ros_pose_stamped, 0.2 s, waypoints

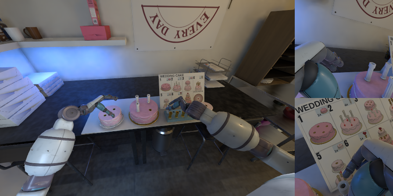R 677 -372 961, 55 47 -69, 65 -76 -1, 27, tips 22 25 153, 22 91 155, 9 54 93. L 753 33 1005, -2 -78 -63, -93 25 -28, 119, tips 21 14 152, 30 -130 154, 6 -130 154. Base. Head -18 37. Camera 189 -27 1474, 75 -25 -61, -32 -95 0
right_pose: {position: {x: 0.6767, y: -0.3719, z: 0.9606}, orientation: {x: -0.863, y: -0.315, z: -0.369, w: 0.140}}
right_gripper: {position: 0.0269}
right_thumb: {thumb_x: 0.0215, thumb_y: 0.0252, thumb_z: 0.1531}
right_index: {index_x: 0.0220, index_y: 0.0908, index_z: 0.1550}
right_middle: {middle_x: 0.0086, middle_y: 0.0543, middle_z: 0.0930}
left_pose: {position: {x: 0.7534, y: 0.0333, z: 1.0055}, orientation: {x: 0.499, y: -0.751, z: 0.353, w: 0.248}}
left_gripper: {position: 0.1190}
left_thumb: {thumb_x: 0.0214, thumb_y: 0.0135, thumb_z: 0.1519}
left_index: {index_x: 0.0299, index_y: -0.1296, index_z: 0.1536}
left_middle: {middle_x: 0.0058, middle_y: -0.1301, middle_z: 0.1545}
base: {forward: 0.0000, left: 0.0000, turn_left: 0.000}
head: {pan: -0.321, tilt: 0.652}

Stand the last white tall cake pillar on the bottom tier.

right_pose: {position: {x: 0.6772, y: -0.3706, z: 0.9596}, orientation: {x: -0.863, y: -0.314, z: -0.370, w: 0.140}}
right_gripper: {position: 0.0265}
right_thumb: {thumb_x: 0.0216, thumb_y: 0.0262, thumb_z: 0.1532}
right_index: {index_x: 0.0220, index_y: 0.0893, index_z: 0.1550}
right_middle: {middle_x: 0.0086, middle_y: 0.0543, middle_z: 0.0931}
left_pose: {position: {x: 0.7534, y: 0.0335, z: 1.0057}, orientation: {x: 0.499, y: -0.751, z: 0.353, w: 0.249}}
left_thumb: {thumb_x: 0.0213, thumb_y: 0.0135, thumb_z: 0.1519}
left_index: {index_x: 0.0299, index_y: -0.1295, index_z: 0.1536}
base: {forward: 0.0001, left: -0.0001, turn_left: 0.000}
head: {pan: -0.320, tilt: 0.652}
